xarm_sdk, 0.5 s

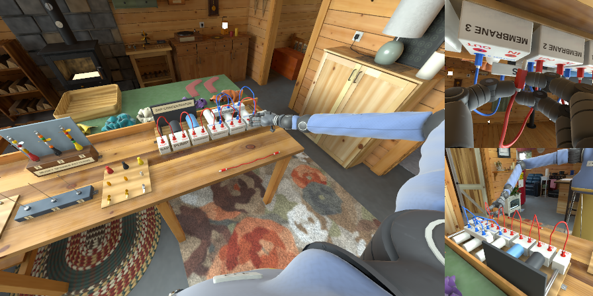R 929 -458 131, 85 36 -39, -41 91 -4, 4, tips 0 -16 158, 15 17 161, -15 5 159. Base. Head -16 46. Camera 118 -17 761, 67 -19 -71, -28 -96 0
arm.set_servo_cartesian([928.7, -458.0, 131.4, -173.5, 66.9, -150.0])
arm.set_gripper_position(22)
arm.move_thumb(0.0, -15.7, 157.6)
arm.move_index(15.2, 16.9, 160.9)
arm.move_middle(-15.2, 4.7, 159.4)
base.move(0.0, 0.0, 0.0)
head.move(-16.0, 45.9)

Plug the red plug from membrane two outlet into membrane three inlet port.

arm.set_servo_cartesian([992.1, -456.9, 139.3, -165.9, 73.1, -138.2])
arm.set_gripper_position(0)
arm.move_thumb(0.0, 4.5, 144.8)
arm.move_index(15.2, -4.1, 148.9)
arm.move_middle(-15.2, -12.1, 148.6)
base.move(-0.2, -0.2, 0.0)
